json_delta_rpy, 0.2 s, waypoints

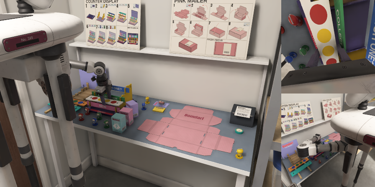R 651 55 82, 16 0 -99, 99 1 16, 55. Base. Camera -439 -775 737, 80 43 -41, 46 -89 -4

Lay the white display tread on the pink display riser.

{"arm": {"position": {"x": 2.1, "y": -0.6, "z": -4.0}, "grip": 0.41}, "base": {"forward": 0.1, "left": 0.0, "turn_left": 0.0}}
